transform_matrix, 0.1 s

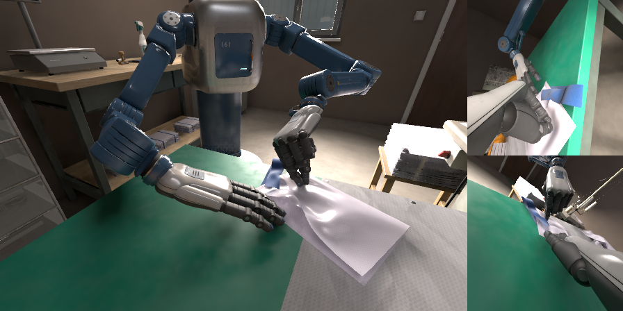R 839 -263 663, 16 11 -98, 19 97 14, 42, tips 79 147 106, 38 203 137, 6 218 145, -25 206 139, -57 174 121. L 789 -11 721, 54 7 -84, -21 98 -6, 0, tips 21 -58 176, 24 -73 178, 9 -64 89, -14 -61 80, -31 -59 73. Camera 1183 -333 1062, -83 27 -49, 31 95 0
right matrix: -0.967 0.194 0.164 0.839 0.213 0.970 0.112 -0.263 -0.138 0.144 -0.980 0.663; gripper: 0.042; thumb: 0.079 0.147 0.106; index: 0.038 0.203 0.137; middle: 0.006 0.218 0.145; ring: -0.025 0.206 0.139; little: -0.057 0.174 0.121
left matrix: -0.816 -0.211 0.538 0.789 -0.209 0.976 0.065 -0.011 -0.539 -0.059 -0.840 0.721; gripper: 0.000; thumb: 0.021 -0.058 0.176; index: 0.024 -0.073 0.178; middle: 0.009 -0.064 0.089; ring: -0.014 -0.061 0.080; little: -0.031 -0.059 0.073

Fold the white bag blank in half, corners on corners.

right matrix: -0.966 0.196 0.167 0.840 0.216 0.970 0.112 -0.244 -0.140 0.144 -0.980 0.663; index: 0.038 0.203 0.138; ring: -0.025 0.205 0.139
left matrix: -0.819 -0.210 0.534 0.789 -0.208 0.976 0.066 -0.011 -0.535 -0.057 -0.843 0.716; thumb: 0.022 -0.068 0.173; index: 0.026 -0.062 0.174; middle: 0.009 -0.063 0.089; ring: -0.014 -0.062 0.079
